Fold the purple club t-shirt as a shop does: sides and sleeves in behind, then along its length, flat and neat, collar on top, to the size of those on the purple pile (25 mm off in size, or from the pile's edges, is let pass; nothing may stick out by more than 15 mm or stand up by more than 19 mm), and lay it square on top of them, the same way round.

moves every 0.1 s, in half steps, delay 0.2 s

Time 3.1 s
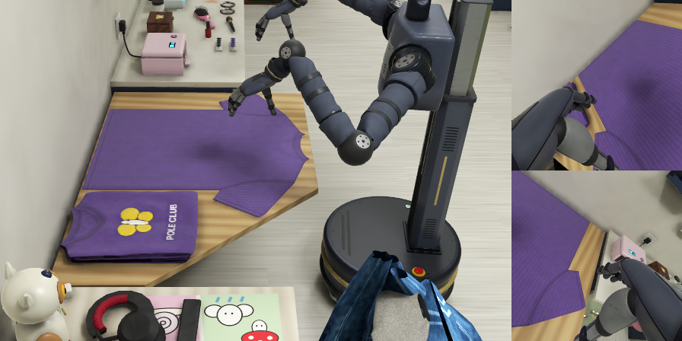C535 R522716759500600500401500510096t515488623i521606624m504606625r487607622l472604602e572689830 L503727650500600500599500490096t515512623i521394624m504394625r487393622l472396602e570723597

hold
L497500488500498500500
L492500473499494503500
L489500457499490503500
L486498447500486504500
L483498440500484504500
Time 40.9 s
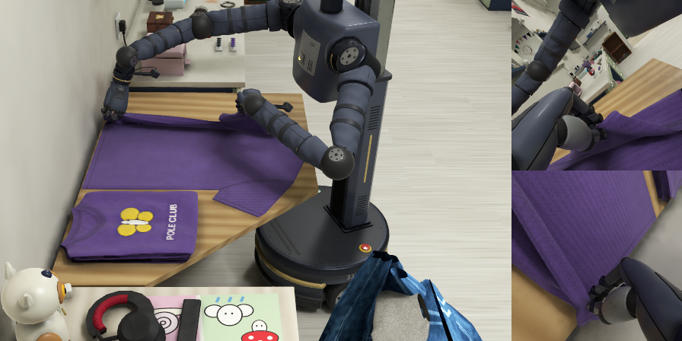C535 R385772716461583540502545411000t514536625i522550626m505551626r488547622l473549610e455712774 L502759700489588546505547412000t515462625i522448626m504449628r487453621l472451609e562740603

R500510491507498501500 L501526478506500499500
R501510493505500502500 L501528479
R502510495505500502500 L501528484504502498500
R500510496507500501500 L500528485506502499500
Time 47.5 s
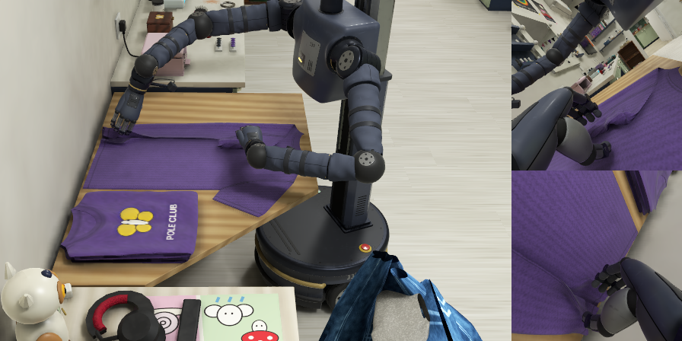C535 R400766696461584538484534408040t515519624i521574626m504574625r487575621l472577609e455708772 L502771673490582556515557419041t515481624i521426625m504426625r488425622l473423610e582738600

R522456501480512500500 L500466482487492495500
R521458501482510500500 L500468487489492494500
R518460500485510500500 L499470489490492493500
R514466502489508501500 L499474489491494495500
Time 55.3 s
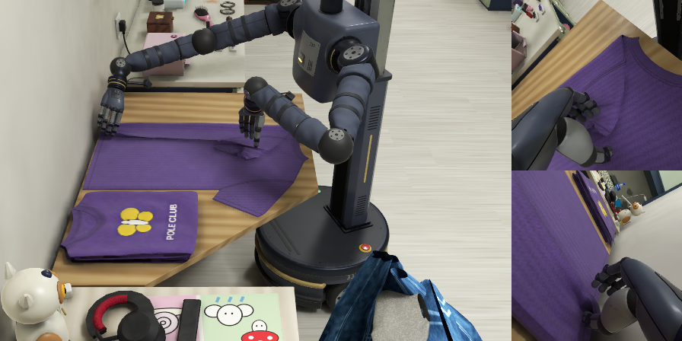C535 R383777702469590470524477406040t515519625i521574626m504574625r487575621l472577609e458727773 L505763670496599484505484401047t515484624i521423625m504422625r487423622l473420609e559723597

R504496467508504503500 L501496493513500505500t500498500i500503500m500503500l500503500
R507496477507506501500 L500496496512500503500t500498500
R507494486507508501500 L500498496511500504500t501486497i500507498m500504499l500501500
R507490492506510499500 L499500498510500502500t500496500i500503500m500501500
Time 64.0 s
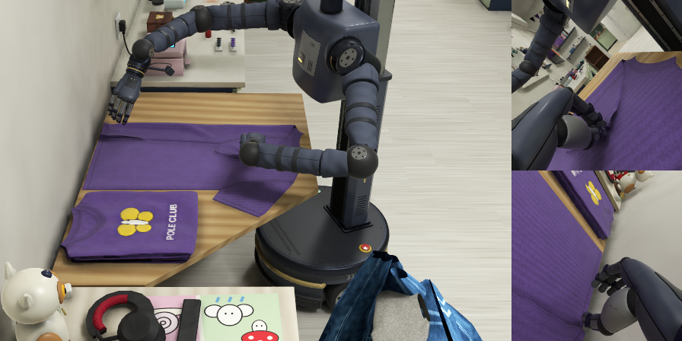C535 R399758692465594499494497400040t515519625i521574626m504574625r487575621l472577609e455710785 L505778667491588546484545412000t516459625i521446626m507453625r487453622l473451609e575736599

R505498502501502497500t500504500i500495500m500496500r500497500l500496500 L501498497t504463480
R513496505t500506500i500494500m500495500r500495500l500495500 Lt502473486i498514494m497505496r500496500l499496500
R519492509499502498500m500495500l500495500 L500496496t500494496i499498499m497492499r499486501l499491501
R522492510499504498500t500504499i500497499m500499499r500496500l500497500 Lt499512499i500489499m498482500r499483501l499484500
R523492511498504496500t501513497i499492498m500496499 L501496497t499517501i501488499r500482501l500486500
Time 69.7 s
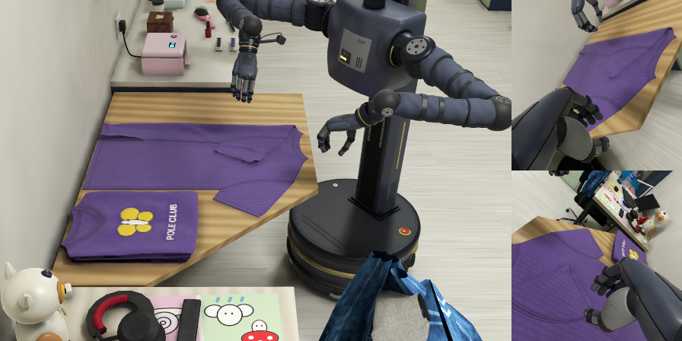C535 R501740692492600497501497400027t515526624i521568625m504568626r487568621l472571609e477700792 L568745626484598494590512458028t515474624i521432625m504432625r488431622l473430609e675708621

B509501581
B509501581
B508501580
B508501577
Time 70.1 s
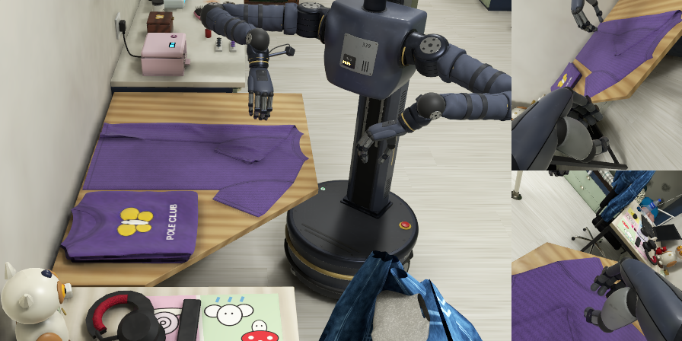C535 R514740664493600495525497403027t515526624i521568625m504568626r487568621l472571609e467700756 L595745616486598490597512481028t515474624i521432625m504432625r488431622l473430609e700708638

B508501573
B507501568
B506500562
B506500555
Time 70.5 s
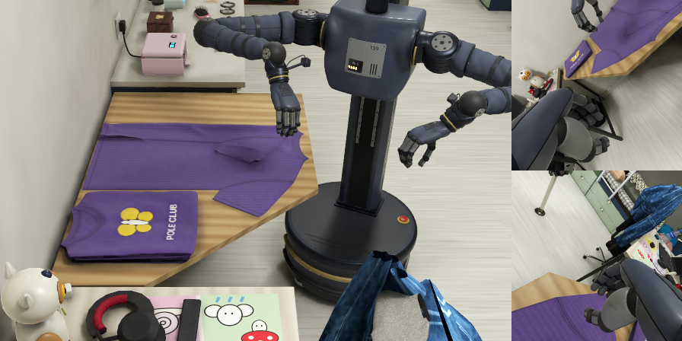C535 R533740643494600493546497411027t515526624i521568625m504568626r487568621l472571609e465700722 L622745614488598488599512503028t515474624i521432625m504432625r488431622l473430609e720708659

B505500547
B504500539
R498500501 B503500530
L498498501 B502500520
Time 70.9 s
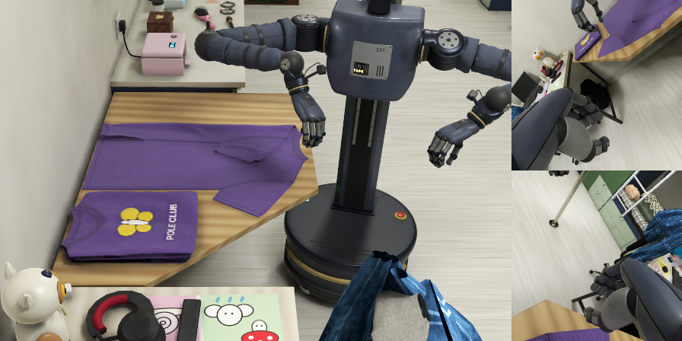C535 R547740631495600493558497419027t515526624i521568625m504568626r487568621l472571609e469700700 L640745616490598486598513518028t515474624i521432625m504432625r488431622l473430609e730708675

B501500510
R496500502 L497500499 B504500503
L497500499 B512500500
B523500499
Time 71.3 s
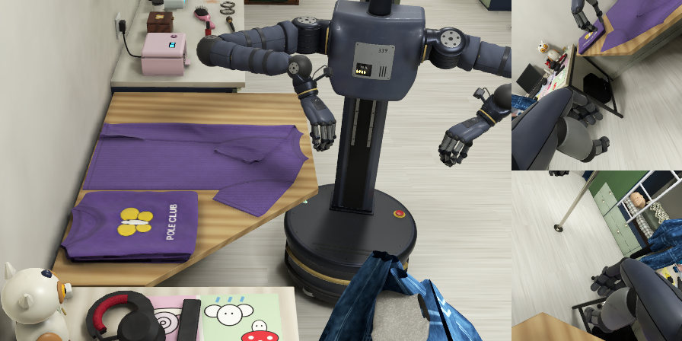C535 R551740629495600492562497421027t515526624i521568625m504568626r487568621l472571609e470700694 L644745617490598485597513521028t515474624i521432625m504432625r488431622l473430609e732708678

B534500499
B544500499
B553500499
L499500498500502500500 B559500500
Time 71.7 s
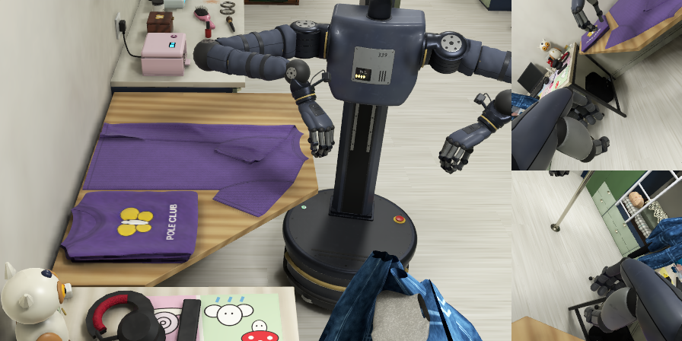C535 R548740615495600492562497421027t515526624i521568625m504568626r487568621l472571609e467700681 L641745603491598485597513521028t515474624i521432625m504432625r488431622l473430609e729708664

B563500500
B566500500
B566500499
B563500500
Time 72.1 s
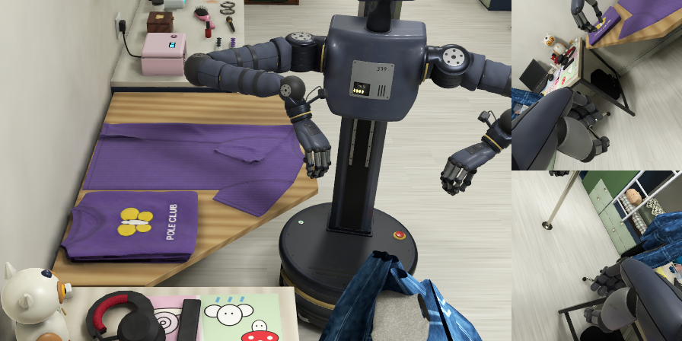C535 R543740589495600492561497421027t515526624i521568625m504568626r487568621l472571609e462700654 L636745577490598485597513520028t515474624i521432625m504432625r488431622l473430609e724708638

B558500500
B552500500
B544500499
B534500500
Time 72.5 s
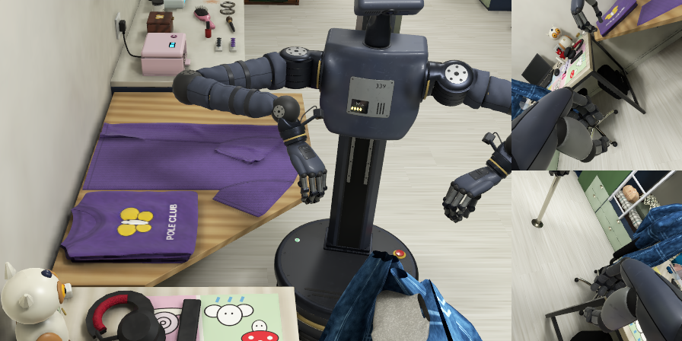C535 R538740563495600493561497421027t515526624i521568625m504568626r487568621l472571609e458700629 L631745551490598486597512520028t515474624i521432625m504432625r488431622l473430609e719708613

B523500500
B511500500
B502500498
B500500493
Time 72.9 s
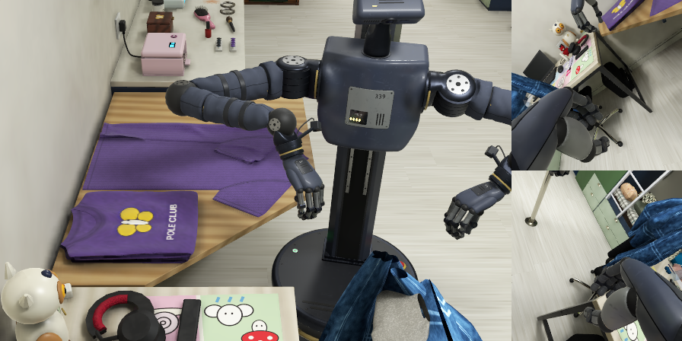C535 R536740552495600493561497421027t515526624i521568625m504568626r487568621l472571609e456700619 L629745540490599486597512520028t515474624i521432625m504432625r488431622l473430609e717708602

B500500487
B501500480
B502500474
L498500501 B503500468
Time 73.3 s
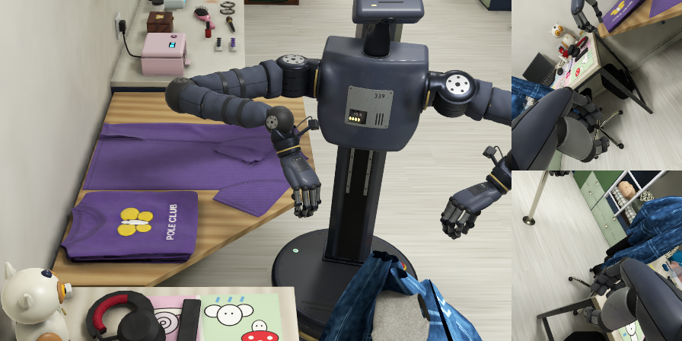C535 R532740555495600493559497419027t515526624i521568625m504568626r487568621l472571609e454700623 L625745539490598486598513517028t515474624i521432625m504432625r488431622l473430609e715708597

R498500501500502500500 B502500463
R498500501 B503500457
L498500501 B503500451
B504500446
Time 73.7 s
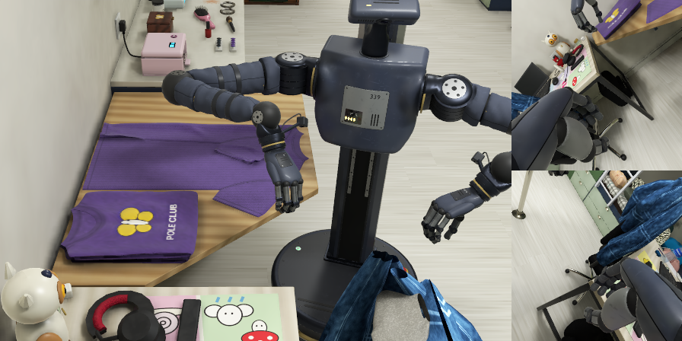C535 R520740561494600493549497413027t515526624i521568625m504568626r487568621l472571609e450700637 L611745535488598487599513506028t515474624i521432625m504432625r488431622l473430609e707708583

R498500501 B504500442
B505500438
B505500433
B505500429
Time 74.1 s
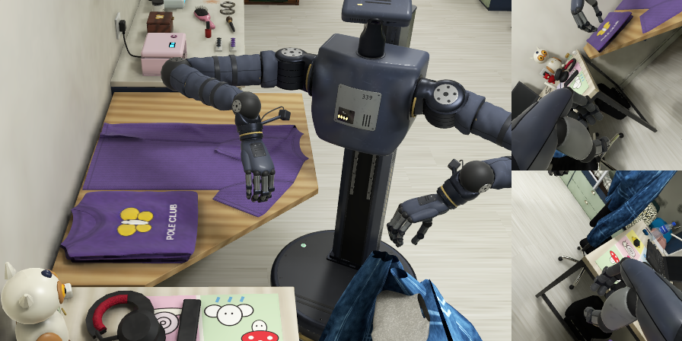C535 R503740572493600494533497406027t515526624i521568625m504568626r487568621l472571609e448700660 L588745531486598489599513489028t515474624i521432625m504432625r488431622l473430609e691708561

B505500426
L498498501 B505500423
B506500420
B506500418
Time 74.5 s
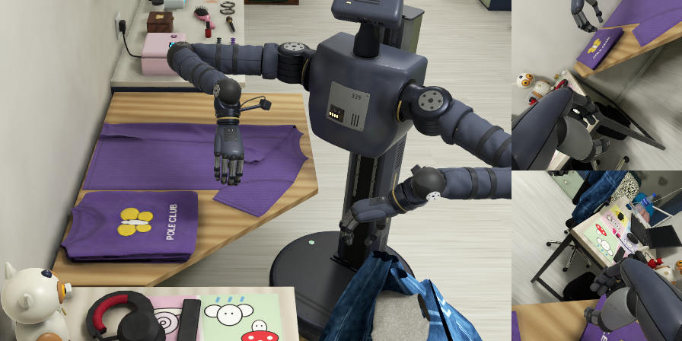C535 R485740591492600496511497401027t515526624i521568625m504568626r487568621l472571609e451700689 L559745533484598493594513467028t515474624i521432625m504432625r488431622l473430609e665708539

B506500417
B506499415
R501500502 B506499414
B506499414
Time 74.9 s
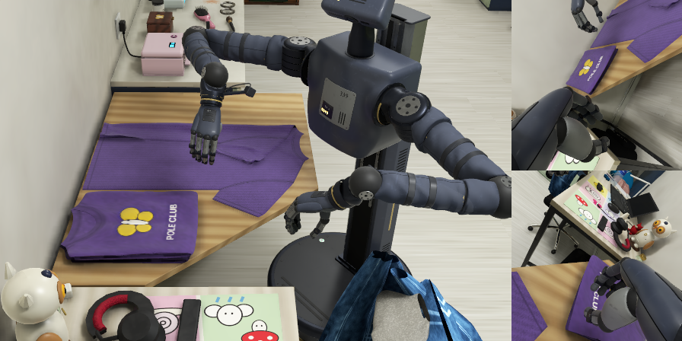C535 R470740617491600498486497401027t515526624i521568625m504568626r487568621l472571609e461700720 L527745542483598497583513445028t515474624i521432625m504432625r488431622l473430609e632708521

B506499415
B507500415
B506500416
B506500417
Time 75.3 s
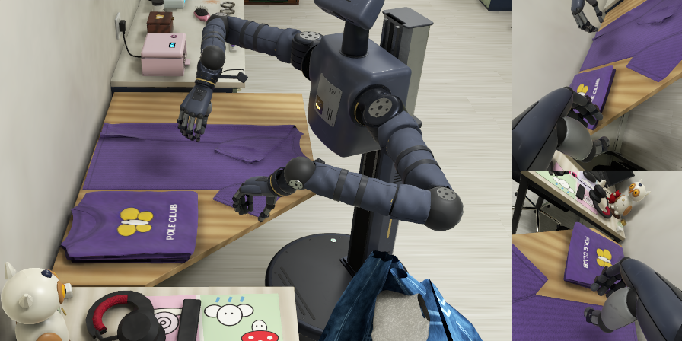C535 R462740646491600500461497408027t515526624i521568625m504568626r487568621l472571609e480700748 L498745559483598501566512426028t515474624i521432625m504432625r488431622l473430609e594708513

B506500420
B506500422
B505500425
B505500429
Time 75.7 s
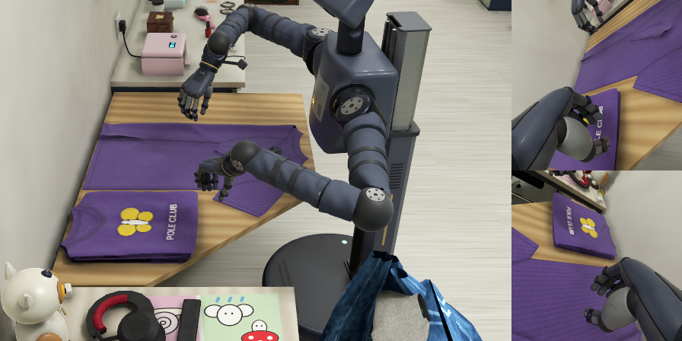C535 R461740675491600503440497420027t515526624i521568625m504568626r487568621l472571609e503700770 L475745582483598505546512412028t515474624i521432625m504432625r488431622l473430609e557708513

L502500499 B505500433
B505500436
B504500441
B504500446
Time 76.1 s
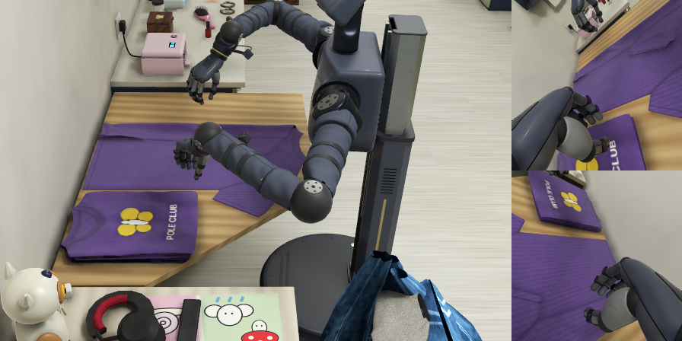C535 R466740698492600504425497434027t515526624i521568625m504568626r487568621l472571609e527700783 L460745605485598509527512404028t515474624i521432625m504432625r488431622l473430609e527708521

B504500451
B503500456
R499500498 B503500462
B503500468
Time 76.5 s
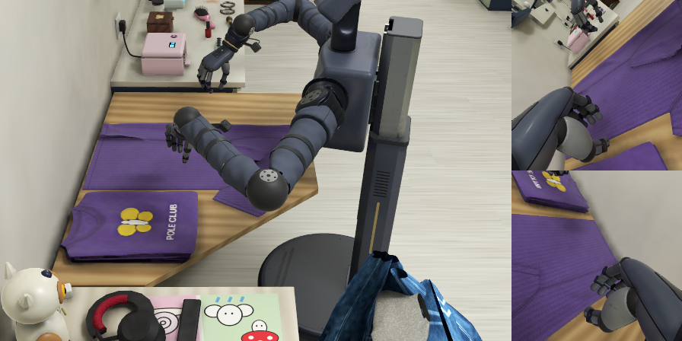C535 R473740715493600505416497446027t515526624i521568625m504568626r487568621l472571609e546700789 L453745623486598511512512401028t515474624i521432625m504432625r488431622l473430609e506708530

L501500497 B502500474
B501500480
B501500487
R499498498 B501500493
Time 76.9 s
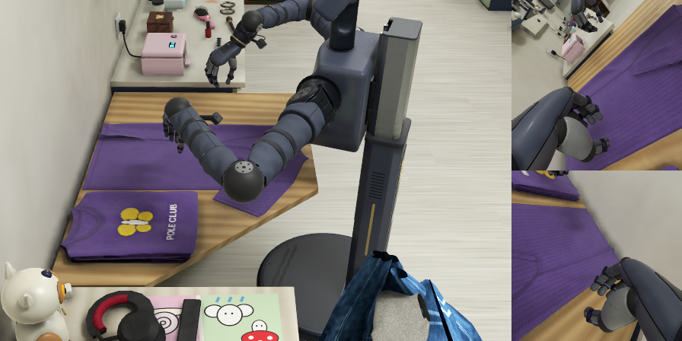C535 R478740724493600506412497453027t515526624i521568625m504568626r487568621l472571609e556700792 L450745634487598512504512401028t515474624i521432625m504432625r488431622l473430609e496708537

L499500498
hold
hold
hold
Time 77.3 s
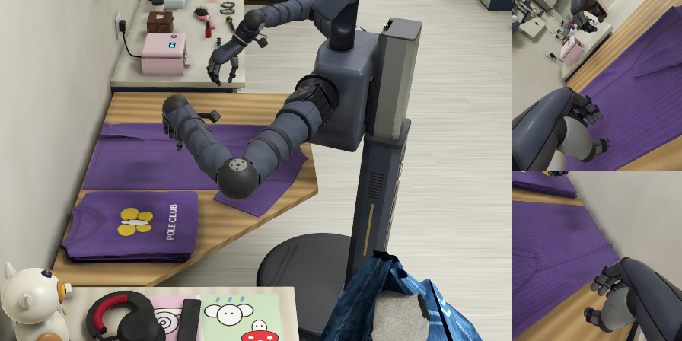C535 R478740725493600506411497455027t515526624i521568625m504568626r487568621l472571609e557700792 L450745635487598512502512401028t515474624i521432625m504432625r488431622l473430609e494708538

R502502490500496500500 L492500502
R503506479500494500500 L483500501
R504508470500492500500 L476500500499500503500
R504510467500490500500 L471500500
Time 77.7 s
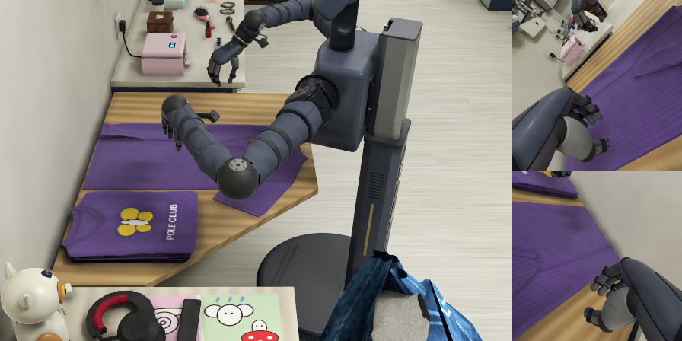C535 R479741722493600506412497452027t515526624i521568625m504568626r487568621l472571609e556700791 L448745635487598512503512401028t515474624i521432625m504432625r488431622l473430609e493709538

R507510464498488501500 L468502502
R508510461498488501500 L464502503499500503500
R508510456500486500500 L461504503
R508512455500486500500 L457504502499500503500
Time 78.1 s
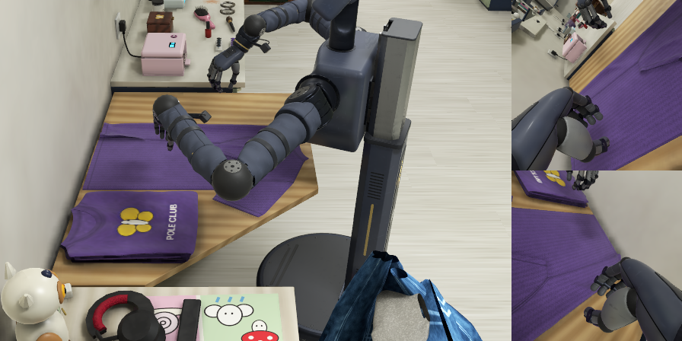C535 R480743714492600505416496445027t515526624i521568625m504568626r487568621l472571609e552702790 L441745635486598511502512401028t515474624i521432625m504432625r488431622l473430609e490711541

R508514452500484500500 L455506503499500503500
R509514449498484501500 L454508501499500503500
R510514445498484501500 L453510502497500504500
R510514440498482501500e459504479 L452510500498500505500
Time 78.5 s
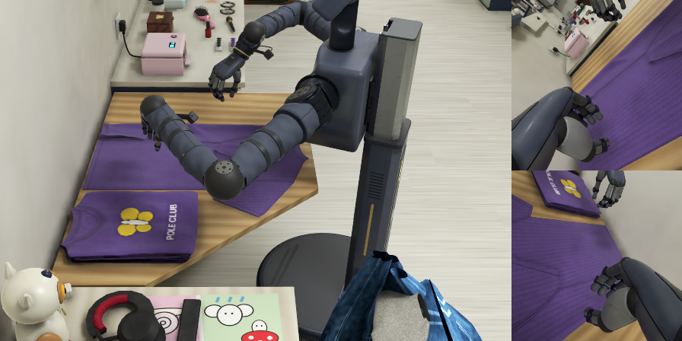C535 R481746704492600504423496436027t515526624i521568625m504568626r487568621l472571609e545703787 L431747636484598511502511401028t515474624i521432625m504432625r488431622l473430609e485714546

R511514439499480498500 L450512501
R512516437500480500500 L450516501500498504500
R513516434498480501500 L450518501498498505500
R513516434498480501500 L452518500498500505500
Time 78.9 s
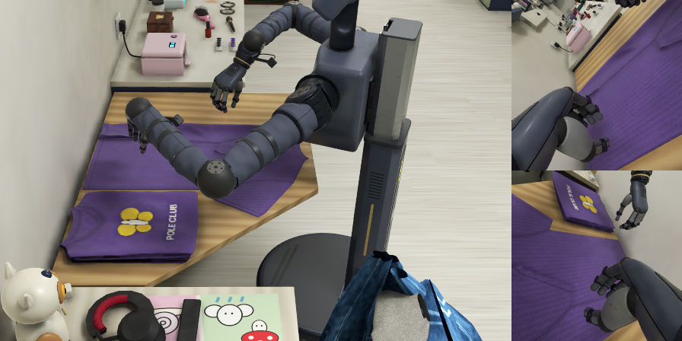C535 R484749691492600502433496426027t515526624i521568625m504568626r487568621l472571609e535705782 L420750636482598510502511401028t515474624i521432625m504432625r488431622l473430609e480718551

R513516432498480501500 L452520500497500504500
R514518430498480501500 L453522500497500504500
R515516429500482500500 L454524501498500505500
R517514428501484502500 L456524501498500505500
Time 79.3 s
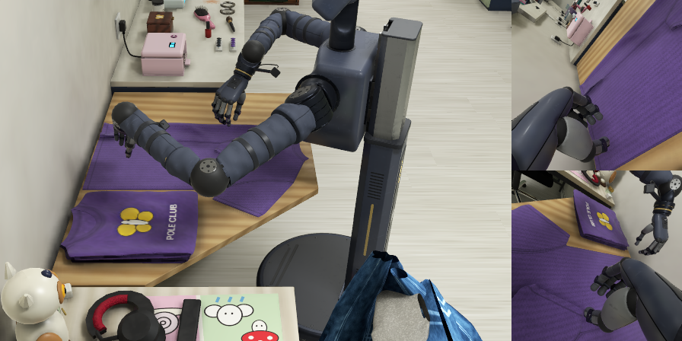C535 R487753676491600500445495416027t515526624i521568625m504568626r487568621l472571609e524708774 L410754636479597508502509400028t515474624i521432625m504432625r488431622l473430609e476720557

R516514426499484503500e451508443 L460524499498500505500
R518516425499482503500 L462524500
R518514425499482503500 L464524499500498504500e489504518
R516514426501484502500 L465526501498498505500
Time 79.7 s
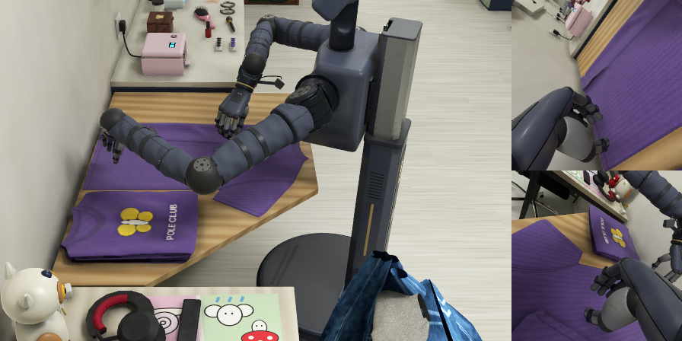C535 R490756659490599499457495410027t515526624i521568625m504568626r487568621l472571609e514711762 L400760636476597507501508400028t515474624i521432625m504432625r488431622l473430609e472723563

R517514428501484502500 L469526499
R517514428500484504500 L471526500497500504500
R518514430500484504500 L473524499
R520514433501484502500 L478524499499500503500
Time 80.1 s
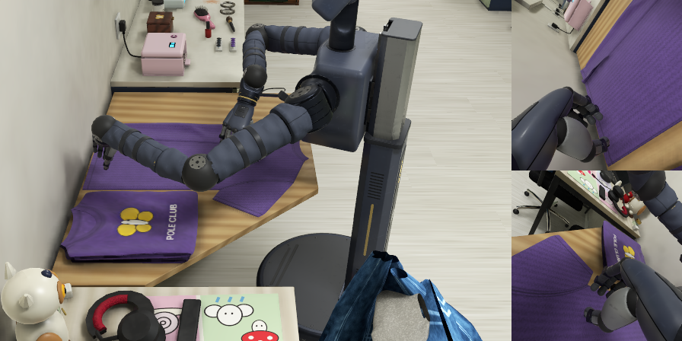C535 R493759643488599498468495405027t515526624i521568625m504568626r487568621l472571609e505713748 L393765636474596506502506400028t515474624i521432625m504432625r488431622l473430609e470724568

R517516437499484503500 L479526499
R516518440499484503500e487526444 L481528498
R516518444499486503500e494540445 L484528499
R517518446500488500500e500550447 L488528499
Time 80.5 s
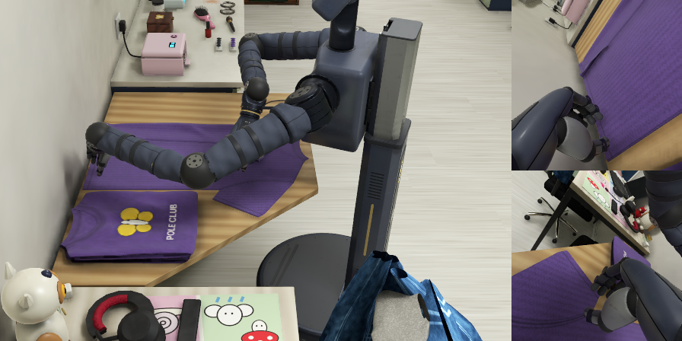C535 R497763629487599497480495402027t515526624i521568625m504568626r487568621l472571609e501717734 L388771636473596505502506400028t515474624i521432625m504432625r488431622l473430609e468727572

R517520450501488502500e504552452 L491526500
R516522455499488503500e505540458 L492522497
R515524460499492503500e508540461 L492518497
R514526463499494503500e514550465 L494514501
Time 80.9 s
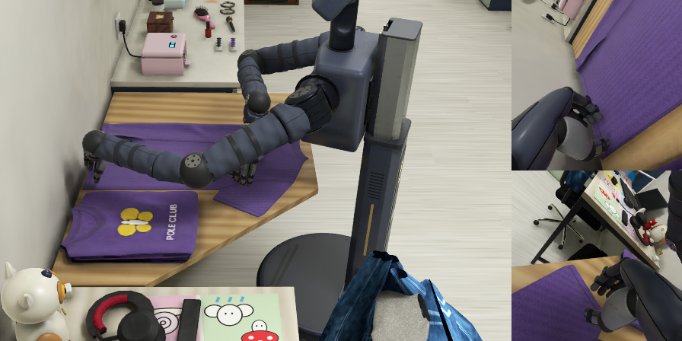C535 R501767618486599496489495401027t515526624i521568625m504568626r487568621l472571609e501727723 L386777635473596505502506400028t515474624i521432625m504432625r488431622l473430609e467728575

R515528466498494501500e520554467 L496508500
R512528470498492501500e521552470
R511526473499494503500e524550471
R511524475499496503500e525548473
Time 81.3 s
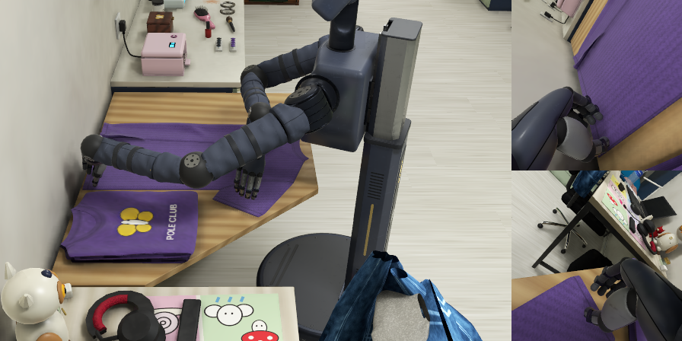C535 R503773611485599495494494400027t515526624i521568625m504568626r487568621l472571609e505738716 L385779635473596505502506400028t515474624i521432625m504432625r488431622l473430609e467729577

R510522480500496500500e523538478
R508520483500496500500e518528483 L503500501
R504512489e515522489 L501502502
R503506496e513520494 L500504500
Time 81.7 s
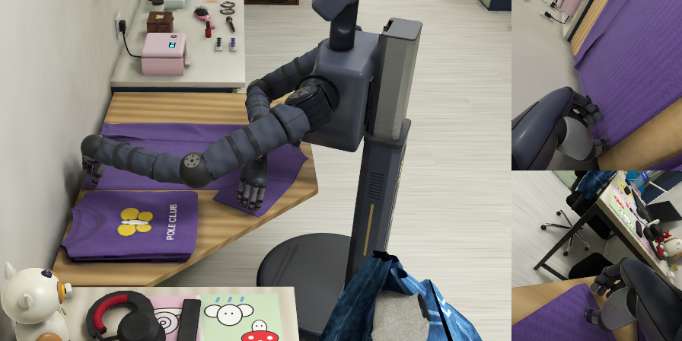C535 R505778606485599494498494400027t515526624i521568625m504568626r487568621l472571609e510746711 L385779635472596505502506400028t515474624i521432625m504432625r488431622l473430609e467729577

R500504500e508512498 L500504500
R501508502 L500506500
R501510502 L500506500
R500508500 L501506502
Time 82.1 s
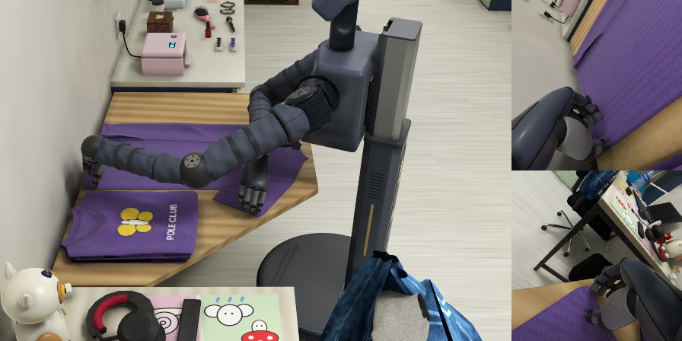C535 R506780605485599494498494400027t515526624i521568625m504568626r487568621l472571609e512749710 L385780635473596505502506400028t515474624i521432625m504432625r488431622l473430609e467730577

R500508500 L501506502
R502508499 L500508500
R500506500 L500506500
R500508500t501500500
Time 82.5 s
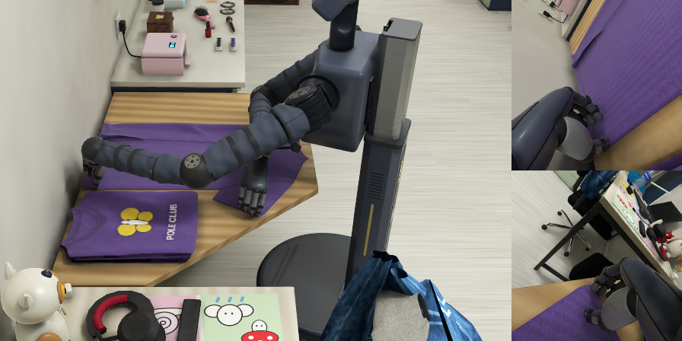C535 R506781605484599494498494400027t514526624i521568625m504568626r487568621l472571609e512750710 L385781635472596505502506400027t515474624i521432625m504432625r488431622l473430609e467730577

L500506500
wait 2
R499506503t502504500i500495500m500494500r500496500l500495500 Lt501495500i500504500m500504500r500506500l500504500
R498506505 L499504503
R498506505i500494500m500494500r500496500l500495500 L500506504i500505500m500504500r500506500l500505500
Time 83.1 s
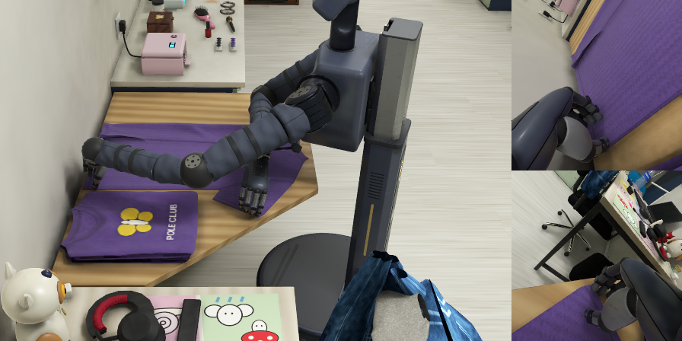C535 R506781605484599494498494400027t514526624i521567626m504567626r487568621l472570609e512750710 L385781635472596505502506400027t514474624i521433625m504432625r488432622l473430609e467730577

R498506505t501504501i500494500m500494500r500496500l500495500 L501506506t500496500i500505500m500504500r500506500l500504500
R498506505i500494500m500494500r500496500l500495500 L500506504t500496500i500504500m500504500r500506500l500504500
R498506505t501504500i500494499m500494499r500496500l501495500 L500506504t500496500i500505500m500504500r500506500l500504500
R498506505t501506500i500494500m500494500r500496500l501495500 L499506503500500500500t500495500i500504500m500504500r500506500l500504500
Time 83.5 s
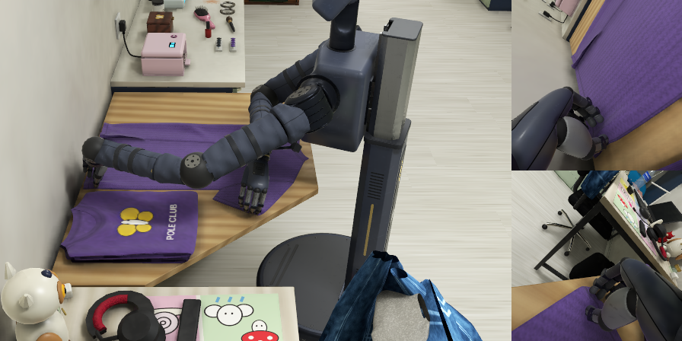C535 R506781606484599494498494400015t514530624i521560626m504559626r487563621l472563609e512750711 L385781637472596506502506400016t515469624i521439625m504437625r488440622l473436609e467730578

R499506507t501506500i500495500m500495500r500496500l500495500 L499506503t500495500i500504500m500504500r500506500l500504500
R499506507t501506500i500495500m500495500r500495500l500495500 L499506503t500495500i500505500m500505500r500506499l500504500
R498506505t501506500i500493499m500494500r500495500l500495500 L499506503t500495500m500505500r500506499l500504500
Rt501506500r500495500l500495500 L499506498t500495500i500505500m500505500l500504500
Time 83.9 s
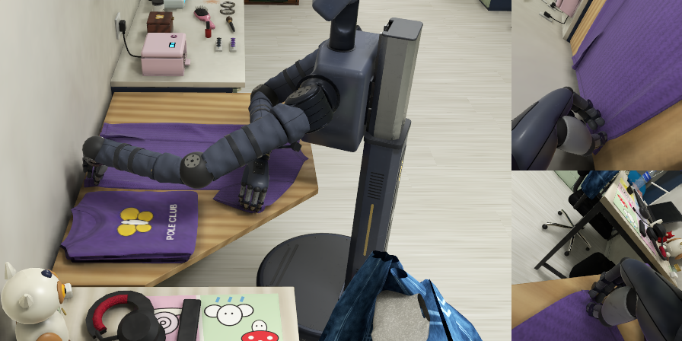C535 R506781607484599494498494400002t514536625i521553626m504552626r487557621l472557609e512750713 L385781638472596506502507400006t515464624i521444625m504442625r488448622l472441609e467731579

Rt501507499m500496499r500495500l500495500 Lt500494500i500505500m500505500l500504500
Rt502510497i500495499m500496498r500493500l500496500 L499506498t500492499i500506499m500505500l500504500
Rt503524490i499488495m501492495 Lt500494499i500502499m500506500l500504500
Rt505535482i498482491m501488493 Lt501489496i500507497m500503498l500504500
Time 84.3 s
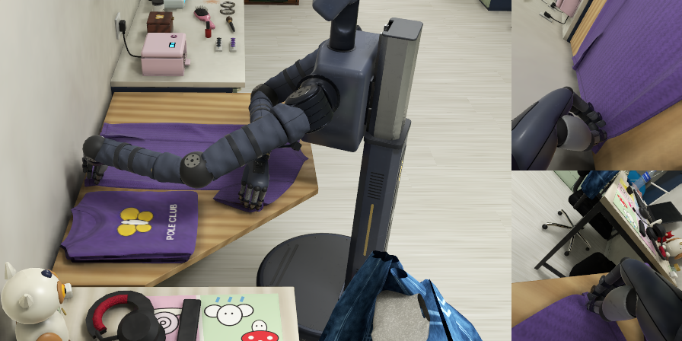C535 R506781608484599494498494400000t514538626i521549625m504549627r487551622l472550609e512750713 L385781638472596506502507400000t515462626i521447626m504448626r488453621l472446609e467731579

R498506501t505538480i497482491m501487493 Lt502474490i499515494m500506496
Lt504462482i498522491m501509494
Lt505459478i497524489m501511494
hold
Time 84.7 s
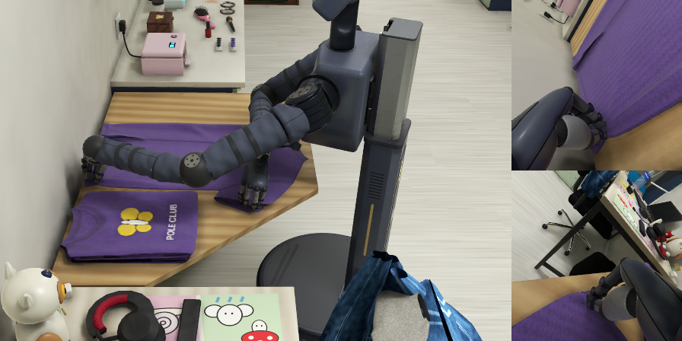C535 R505781608484599494498494400000t515541625i521547625m507551627r487547621l472549609e512750713 L385781638472596506502507400000t515461626i522447626m504449626r488453621l472451609e467731579

hold
hold
hold
R499486503497500499500 L500500500496500500500
R500470504496500500500 L501492502494500501500
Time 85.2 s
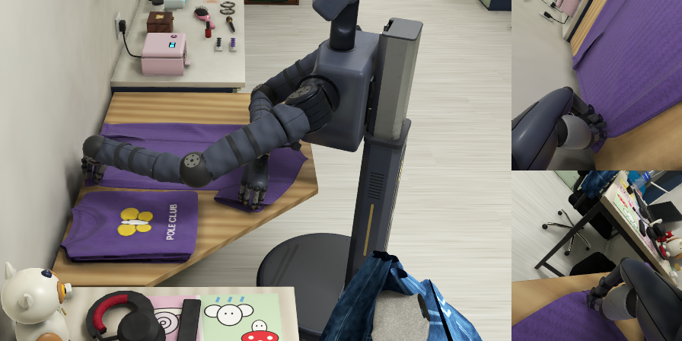C535 R506781608484599494498494400000t515541624i521547625m507551628r487547621l472549609e512750713 L385781638472596506502507400000t515461626i522448626m504449625r488453621l472451609e467731579

R500462504493498499500 L501486502492500502500
R499462507493498499500 L499484503492500502500
R499464512493500499500 L500486504492502502500
R500464513493500499500 L501488506491502500500
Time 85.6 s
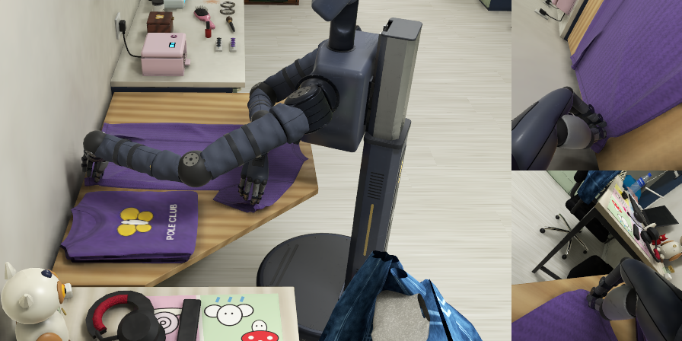C535 R506774609485598490499489401000t514542624i521547625m507552628r487546621l472549609e511748715 L385779638471596501502501400000t515460625i522447626m504449625r488453621l472451609e466729579

R500466515496500500500e488478521 L501488506494500501500
R500468515496500500500e481464525 L501488506494500501500
R501482511e486474518
R500494504e494492507
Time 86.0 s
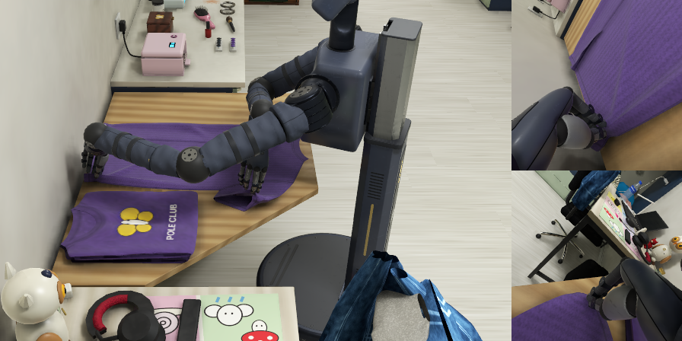C535 R505767612485598485498485401000t514542624i521547625m507552628r487546621l472549609e509744720 L385776640471596496501496400000t515460625i522447626m504449625r488453621l472451609e465726580

Re498500501
hold
hold
hold
